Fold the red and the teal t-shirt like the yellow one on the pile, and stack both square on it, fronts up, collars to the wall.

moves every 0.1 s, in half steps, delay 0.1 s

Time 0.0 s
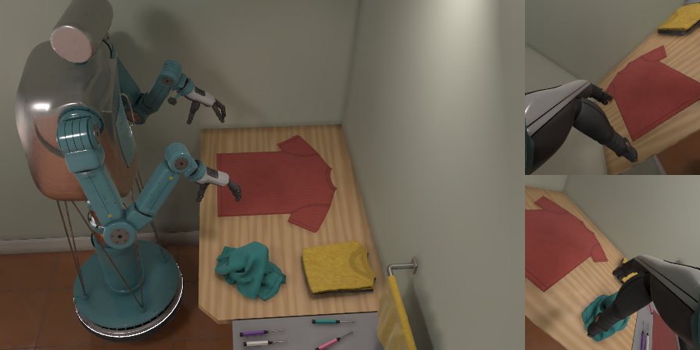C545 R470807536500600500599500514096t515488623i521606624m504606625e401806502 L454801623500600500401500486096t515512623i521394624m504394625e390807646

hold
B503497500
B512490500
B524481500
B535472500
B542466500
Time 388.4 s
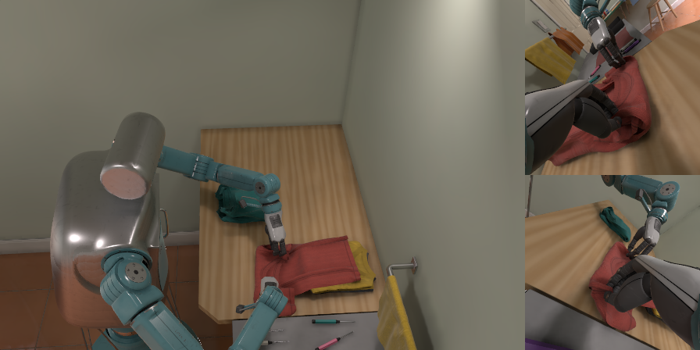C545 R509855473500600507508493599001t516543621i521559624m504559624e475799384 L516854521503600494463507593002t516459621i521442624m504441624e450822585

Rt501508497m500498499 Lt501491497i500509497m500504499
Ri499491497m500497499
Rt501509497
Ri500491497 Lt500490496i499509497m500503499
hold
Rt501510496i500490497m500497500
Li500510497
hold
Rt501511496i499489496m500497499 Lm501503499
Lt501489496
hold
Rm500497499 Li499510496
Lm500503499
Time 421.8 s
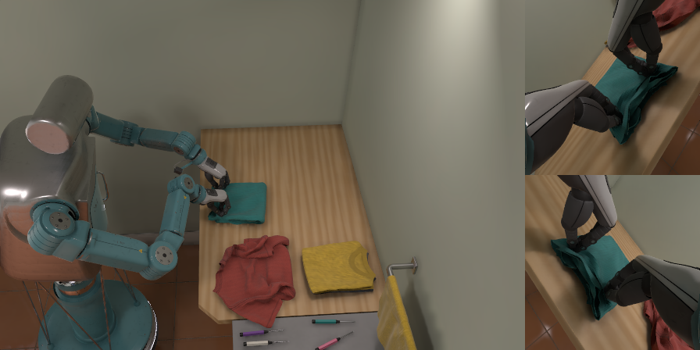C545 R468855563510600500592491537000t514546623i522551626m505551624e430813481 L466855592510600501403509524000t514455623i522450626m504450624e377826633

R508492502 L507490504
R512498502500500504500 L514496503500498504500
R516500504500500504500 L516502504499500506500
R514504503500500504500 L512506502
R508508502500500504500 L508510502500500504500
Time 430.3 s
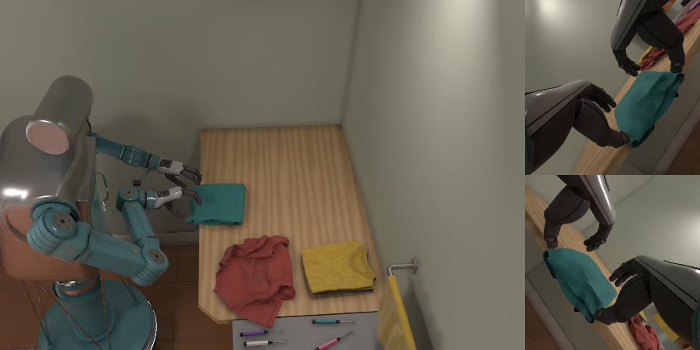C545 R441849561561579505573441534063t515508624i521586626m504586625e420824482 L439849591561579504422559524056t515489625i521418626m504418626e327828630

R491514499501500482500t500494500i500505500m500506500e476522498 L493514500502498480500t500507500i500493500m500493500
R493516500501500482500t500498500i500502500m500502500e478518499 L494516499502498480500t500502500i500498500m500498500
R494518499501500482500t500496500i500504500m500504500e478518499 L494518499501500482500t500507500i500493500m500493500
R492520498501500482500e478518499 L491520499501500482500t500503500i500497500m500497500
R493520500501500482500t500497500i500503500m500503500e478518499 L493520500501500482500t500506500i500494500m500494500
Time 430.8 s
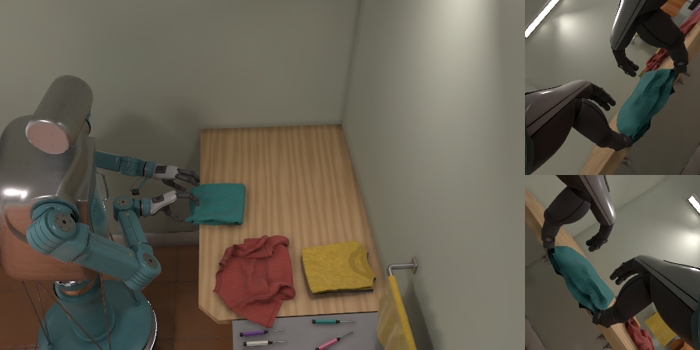C545 R440853561573568505563430534074t515502624i521592626m504591625e414829482 L438853591573568505433571524071t515496625i521410626m504410626e317832614

R493520500502500480500t500497500i500502500m500503500e477516500 L492522498501500482500
R494522499501500482500i500502500e475516499 L494522499501500482500t500504500i500496500m500496500
R494522499503500483500e477516500 L494522499503500483500
R496514500501500489500e486510501 L496514500501500489500
R497506501
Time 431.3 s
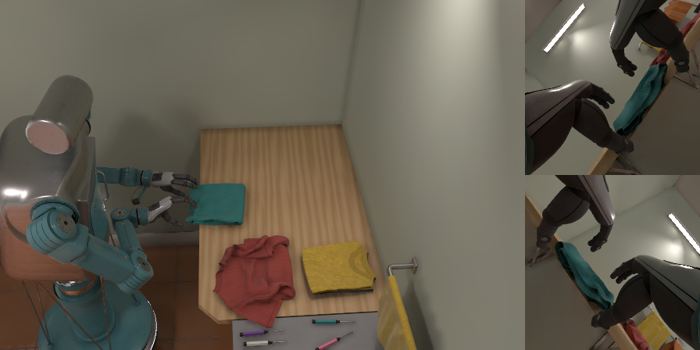C545 R438857561582556506552421533080t515499624i521594626m504594625e409833482 L437857591582556506444579525080t515501625i522406626m504406626e314835595

L500500500
hold
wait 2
R500502500499498497500 L500502496501500498500
R502506501500498493500e488506498 L501506494501500494500e504504465
R503508502501500491500 L502508492501500491500
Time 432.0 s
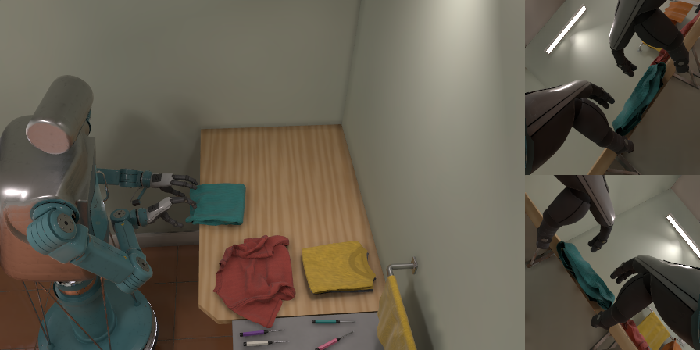C545 R438858561583555507550420533080t515499624i521594626m504594625e408834482 L437858590583555506445580525080t515501625i522406626m504406626e314835592

R502508504501500491500e483510502 L503508490501500491500
R503508506501498491500 L506508490501500491500
R509508505501500491500 L509508492501500491500
R510506506501500489500 L511506493501500489500
R512506507500500488500e490504506 L511506493501500489500
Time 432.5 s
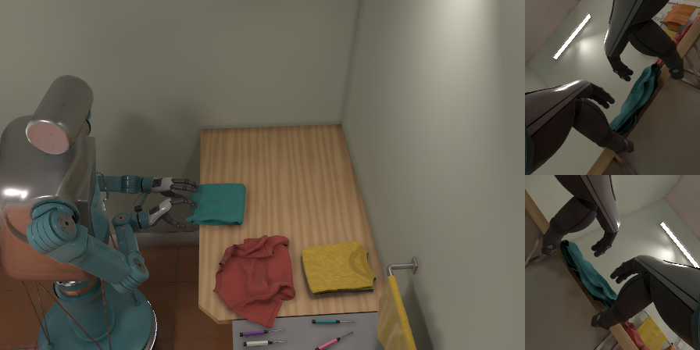C545 R440859562587548507544416533080t515499624i521594626m504594625e405835484 L438860588587548507452584526080t515501625i522406626m504406626e318837583

R515506506499498490500e488506505 L514506492501500489500e520508486
R518504505501500491500e491504504 L517504494501500491500e521510496
R524502507502500492500e494502506 L523504497500500493500e525510501
R526504508501500494500e494500506 L528502500500500493500e528512504
R527502506501500494500e496500507 L528502500501500494500e528512507
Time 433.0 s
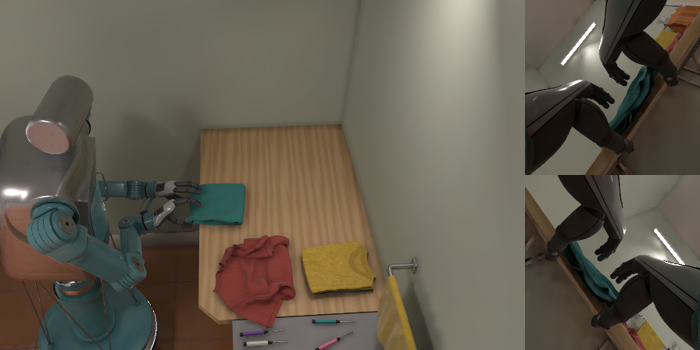C545 R445860564591540507536413532080t515499624i521594626m504594625e403836485 L443861587591540507459587526080t515501625i522406626m504406626e324840581

R522502506500500496500e496500507 L523502500500500496500e523510508
R514500503499500497500e497500505 L514502499e514506503
L505500499e505502499
R500500500 Le500500496
hold
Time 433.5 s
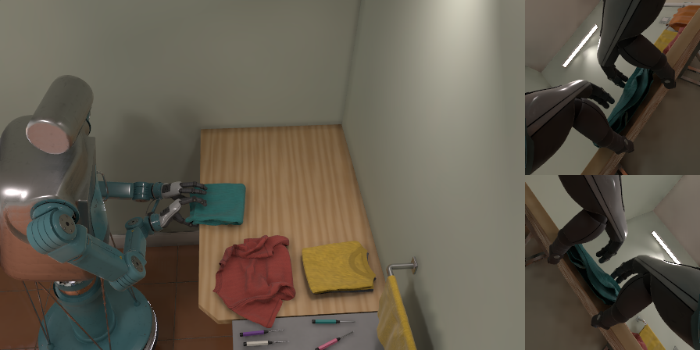C545 R449860565592538508533412533080t515499624i521594626m504594625e403836485 L447861587592538506462589527080t515501625i522406626m504406626e328841583

hold
R498498499t500501500 L498496503501498498500t500499500
R498496496t501506500i499497500m500498500e490506497 L497494505503498499500t500496500i499502500m500501499e495498504
R498494496t500502500i500499500e487508495 L497494505t500499500i500501500e493498508
R499494497498502499500t500505500i500496500m500495500e488508493 L498494503t500497500i500503500m500504500e495498504
R499494497t500504500i500496500m500495500e490506494 L499494502t500497499i500503499m500505500e497500501
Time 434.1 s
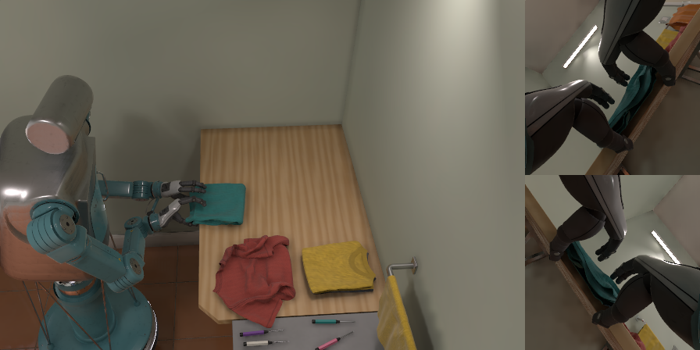C545 R449859565592538507534412533074t515503624i521592626m504592625e401837484 L447859587592537507462588528076t515499625i521407626m504407625e327841584

R498494499m500495500e491506495 L499494502t500497500i500506500m500505501e497498501
R498494499t500504500i500496500m500495500 L497494501t500497500i500504500m500505500e496498502
R498496499t500504500i500496500m500495500 L497496501t500495500i500506500m500505500e497498501
R498496499t500504500i500496500m500495500 Lt500496500m500505500e497500501
Rt500504500i500496500m500495500 L500498500t500496500i500504500m500505500
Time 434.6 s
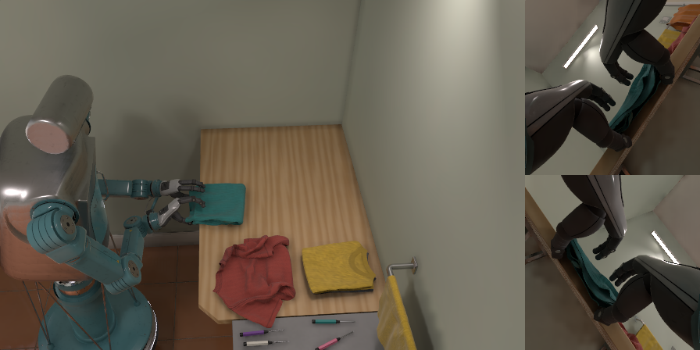C545 R448858564592537506533412533061t515509624i521586626m504584625e400838483 L446858588592537508462588528062t515493624i521415625m504415625e326840584

Rt500504500i500496500m500495500 L497498501t500496500i500505500m500505500
R498498499t500504500i500496500m500495500 Lt500496500i500505500m500505500
Rt500504500i500495500m500496500 Lt500496500i500505500m500505500
R498500499501500503500t500504500i500495500m500495500 Lt500496500i500505500m500505500
R498500499t500504500i500495500 L499500502501500503500t500496500i500505500m500504500
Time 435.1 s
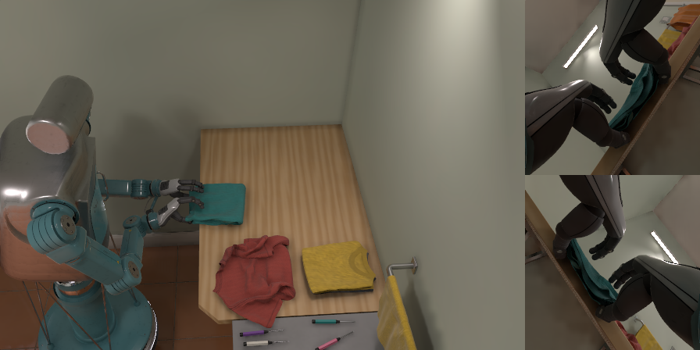C545 R448858564592538507534412533049t515514624i521579626m504577625e400838483 L446858588592537508462588528050t515487624i521422625m504423625e325840584

Rt500504500i500495500m500495500 Lt500496500i500505500m500505500
Rt500504500i500495500 L497498501t500496500i500505500
R498500499499500502500t500504500i500494500m500495500 Lt500496500i500505500m500505500
Rt500504500i500495500 L499500502499498502500t500495500i500504500
R499498497t500504500i500494500m500495500 L499500502t500495500i500505500m500505500
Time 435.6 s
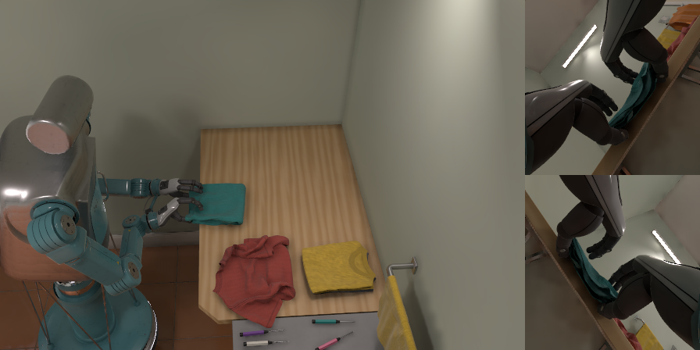C545 R447858564592539507535412533036t515520624i521571626m504570625e400838482 L445858588592539508461588528037t515482625i521429625m504429625e325840585

Rt500505500 L499500502499500502500t500495500
R499500497501500503500t500505500i500495500m500495500 Lt500495500i500505500m500505500
R498500499t500505500 L497498501t500495500
Rt500505500i500495500m500495500 L497498501501500503500t500495500i500505500m500505500
R498500499499500502500t500505500 Lt500495500
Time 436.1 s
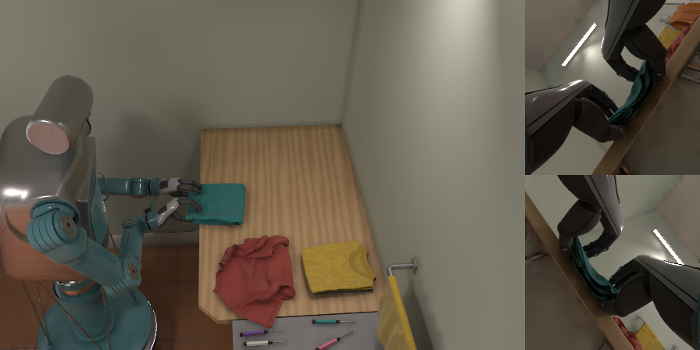C545 R447858563591540507536413533023t515526625i521565626m504564625e400838482 L445858588591540508459587527024t515475625i521436625m504436625e324840586

R498500499t500505500i500495500m500495500 L499502502t500495500i500505500m500505500
R498500499501500503500t500505500 L497502501499500502500t500495500
R498502499t500505500i500495500m500495500 L496502502t500495500i500505500m500505500
R498502496499500502500t500505500 L497502501501500503500t500495500
R498502496499500502500t500504499i500496499 L499502502501500503500t500494500i500505500m500505500
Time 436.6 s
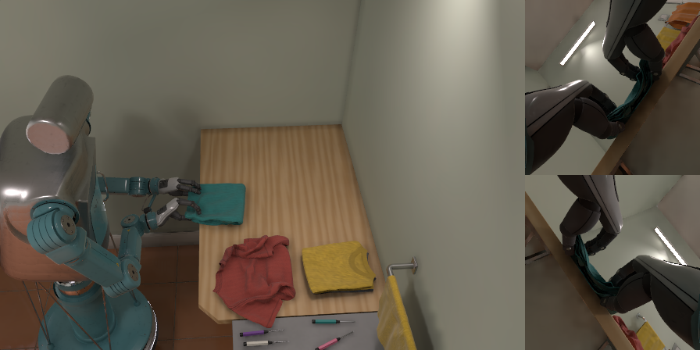C545 R447858563590542506538414533010t516533625i521559626m504558626e399838481 L444858589590542508458586527011t516468625i521442626m504442626e323839587

R498502499501500503500t501513496i500491497m500496498 L499502502t499494500i500506500m500506500
R498502499501500503500t501520493i499486495m500493497 L496502502499500502500t499494500i500506500m500506500
R498502499t502520492i499485494 Lt500494499i500507499m500506499
Rm501493497 L500502500t500492499i500509498m500507499
Lt500491497m500504498
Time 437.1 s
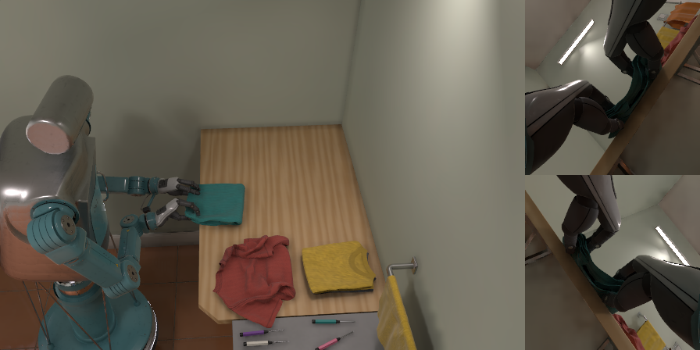C545 R446858563590543507539414533004t515538624i521556625m504556625e399838480 L444858589590543508457586527004t515465626i522446627m504447627e322839587

Lt501482494i498513495m501507496
L500500500t502473490i497518493m501510495
Lt502472489i498518492
Lm501510495
hold
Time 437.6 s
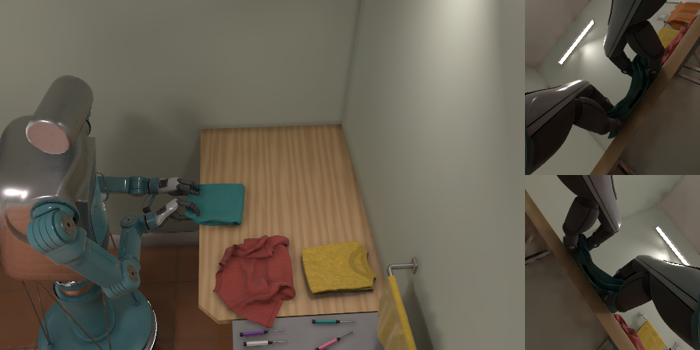C545 R446859563590543507539414533004t516538623i521556625m505556625e399838480 L444858589590543508457586527001t514465626i518449625m504448627e323839587

hold
hold
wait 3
R500492500498500503500 L501492503500500504500
R501482498499500506500 L501482503500500507500
R501476498499500506500 L500476500500502507500
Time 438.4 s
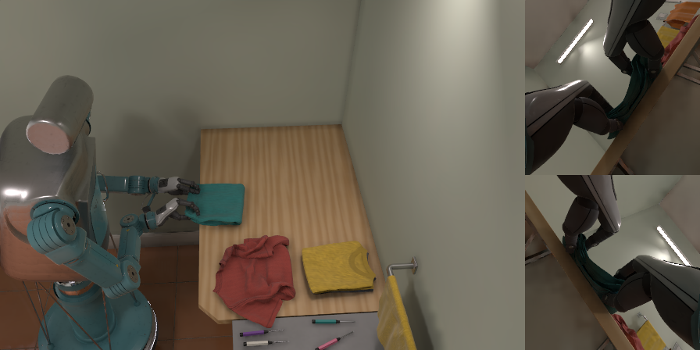C545 R446857563589546506541415534004t516538623i521556625m505556625e399838480 L444857589589545508454585527001t513465626i517449625m505448626e322839589

R501476498499500506500 L500474500500502507500
R502474501499500509500 L502472501498500508500
R503472499499500509500 L502470501499500509500
R503472499498498508500 L502470501499500509500
R503472499498500508500 L502470501499500509500
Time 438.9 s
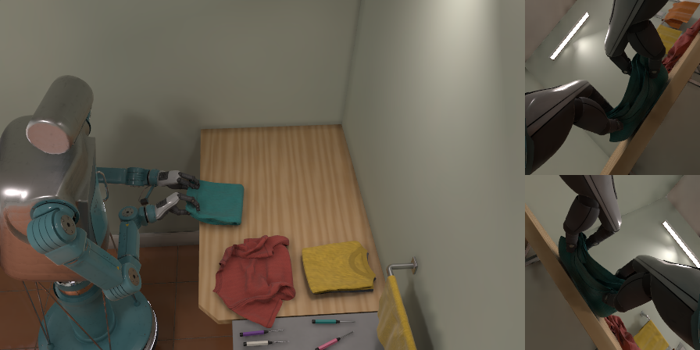C545 R446850562585552506547419535003t516538623i521556625m505556625e401838478 L444850589585552507448581527001t513465626i517449625m505448626e320837599

R503470499499500509500 L504468500499502509500
R505468499499500509500 L506468501499502509500
R510466499499500509500e513492501 L511466501499500509500
R512466500499502509500e516492504 L512464500499500509500
R513466501500502512500 L513464501499500509500
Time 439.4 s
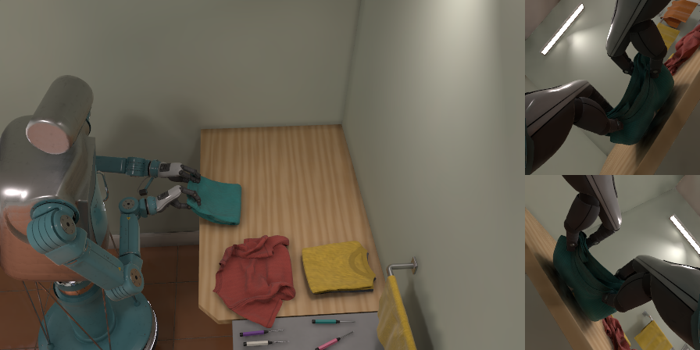C545 R448842562581559506554423535003t516538623i521556625m505556625e403837477 L446841589580559506442577527001t513465626i517450625m505449626e324836613

R516466500500500512500 L516466500499500511500
R519466499499500511500 L521464500499500511500
R521466500499500511500 L522464501500502512500
R522468501499500511500 L522466501500502512500
R522468501499500511500 L522466501499500511500
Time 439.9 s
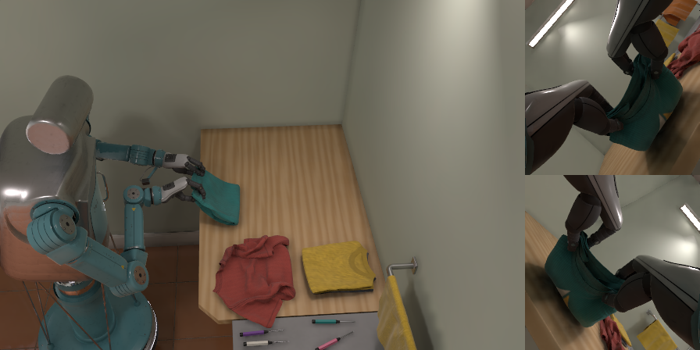C545 R453834563574567505561429536003t516538623i521556625m505556625e407835479 L451833589574567505434571527001t513466626i517450625m505449626e337833627

R523470500499500511500 L523470500499500511500
R523470500500500512500 L523470500500500512500
R528474500500502512500t502519493e522484510 L528472500500500512500
R531476499499502511500 L530472501499500511500
R533476498499500511500 L532474500499500511500
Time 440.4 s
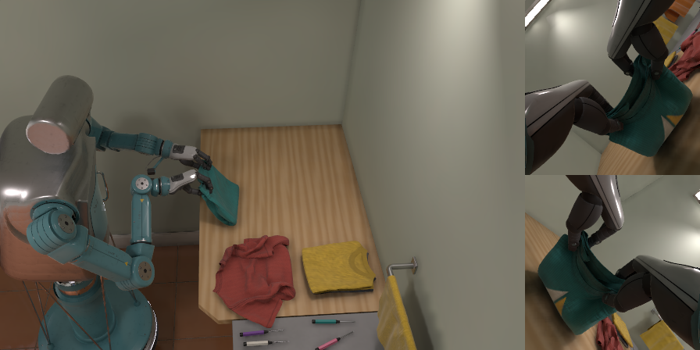C545 R459827562567574504568436536003t516537624i521555625m505556625e412831482 L457825589567574504428564526001t513466626i517450625m505449626e352831633

R533476498500500512500m500493497 L534474501500500512500
R533476498501500510500 L535474499500500512500
R533478498499500511500 L533474498499500511500
R531478499499500511500 L533476498499500509500
R531478499499500511500e532470504 L532476500499500509500
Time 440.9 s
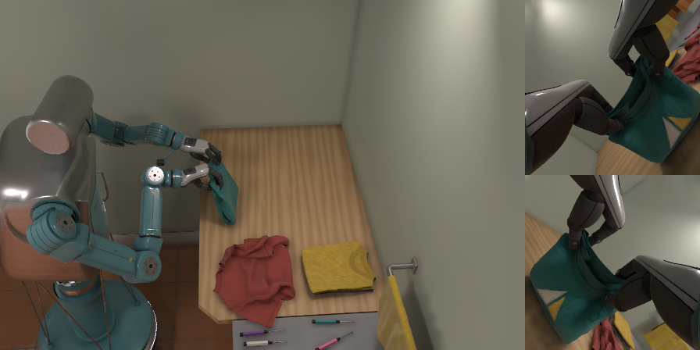C545 R468821562559581503575444536003t516537624i521555625m504555625e416827485 L466819589559580504422556526001t513466626i517450625m505449626e369828635

R531478499499500509500e540462498 L530478501499500511500
R529478498499500509500e535468499 L530478501499500511500
R526480499499500509500e523476504 L528478500499500509500
R526480499499500509500e526472503 L528478500499500509500
R526480499499500509500e528468500 L526480499499500509500
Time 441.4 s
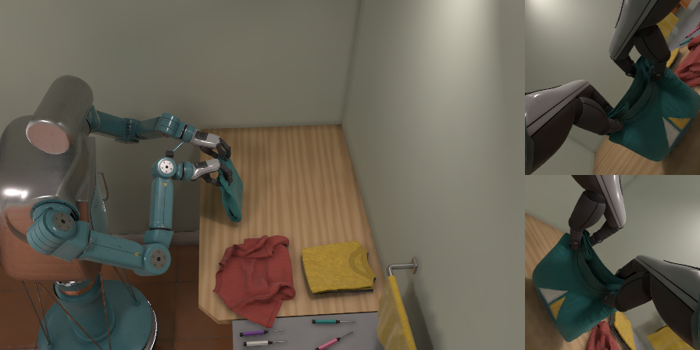C545 R475816562552585503579451536003t516537624i521555625m504555625e424819486 L473814589552585504417549525001t513466626i517450625m505449626e381823634

R526482499499500509500e525470501 L526482499499500509500
R524484498499500509500e519476504 L525482501499500509500
R522484499500500507500e514480503 L522482501499500509500
R521484500500500507500e514480503 L523484500500500507500
R521484500500500507500e516476500 L522484499499500506500
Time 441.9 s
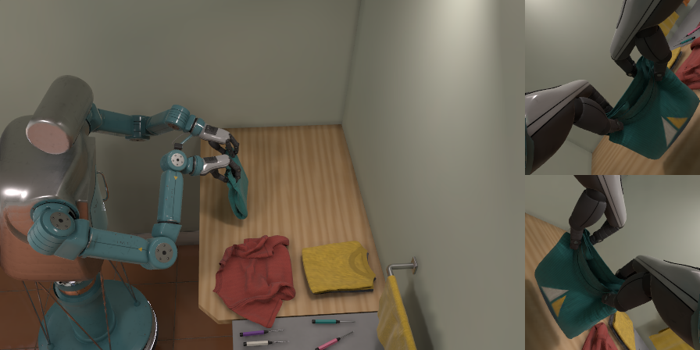C545 R481812562546589503582457537003t516537624i521555625m504555625e429812486 L480809589545589503413543525001t513466626i517450625m505449626e391818632

R519488499499500506500e517474498 L519486499499500506500
R517488498500500504500e516476496 L516486500500500504500
R510494499500500504500 L510492499
hold
R500500500 L499500502500500500500
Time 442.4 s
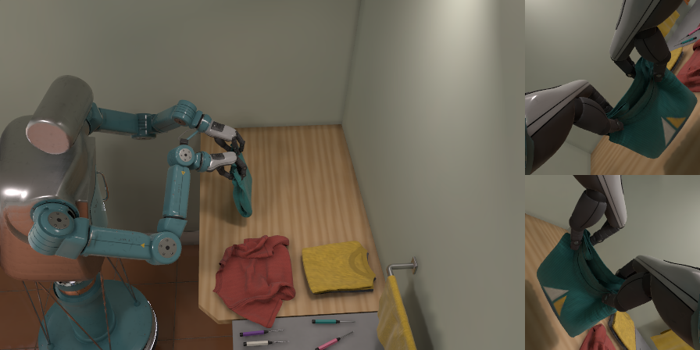C545 R484810562542591503584461537003t516537624i521555625m504555625e433808486 L483807588542591503412540525001t513466626i517450625m505449626e396815630

hold
hold
hold
hold
R501500498
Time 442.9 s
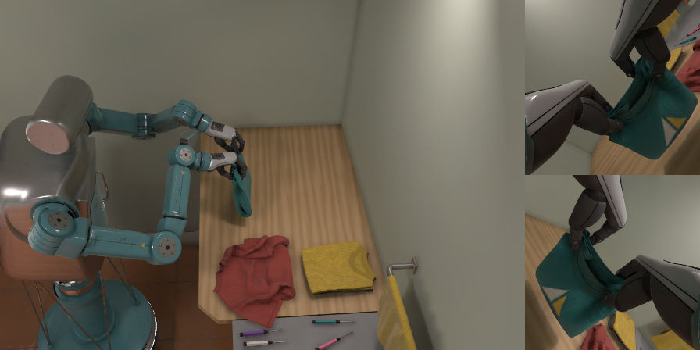C545 R484810562542591503584460537003t516537624i521555625m504555625e433808486 L483807589542591503412540525001t513466626i517450625m505449626e396816630

hold
hold
hold
hold
hold
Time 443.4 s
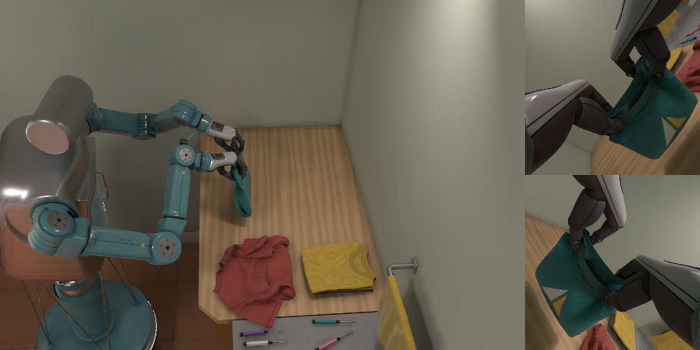C545 R484810562542591503584460537003t516537624i521555625m504555625e433808486 L483807589542591503412540525001t513466626i517450625m505449626e396816630

hold
hold
hold
hold
hold
R501492494 L501490494501500503500
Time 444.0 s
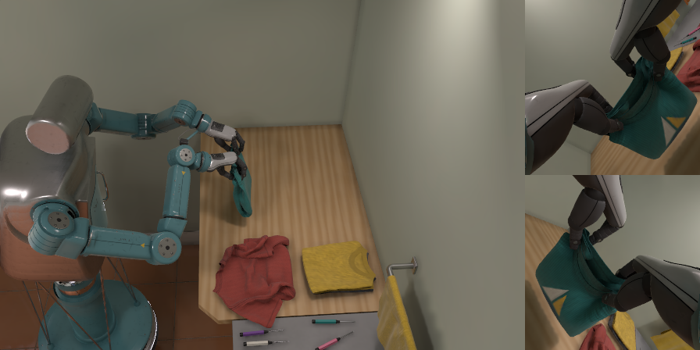C545 R484810562542591503584460537003t516537624i521555625m504555625e433808486 L483807589542591503412540525001t513466626i517450625m505449626e396816630

R500482488499500502500 L501480489500500504500
R500474484500500504500 L500474484500500504500
R500472484500500504500 L498472483500500504500
R500472479500500504500 L498472480499500506500
R500474477500500504500 L499474478499500506500
